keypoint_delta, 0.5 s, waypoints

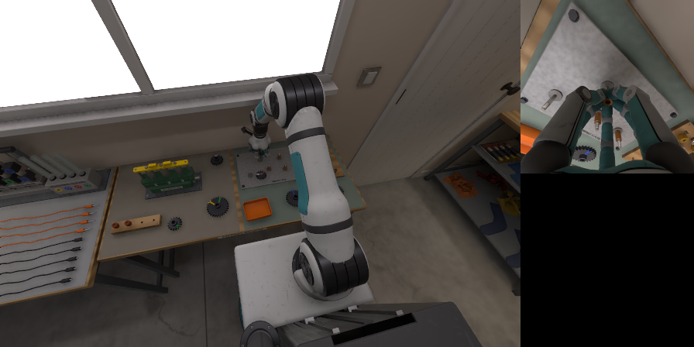R -1 802 660, -1 100 4, 100 1 0, 11, tips 0 -11 147, 12 -4 146, 8 12 147, -8 12 147, -12 -3 146. Base. Head -12 56. Camera 854, 0 83 56, 100 0 0

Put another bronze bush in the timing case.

R500514506511500492489500492t500513493i485506490m487486489r512484488l516507489 B500500500 E499500
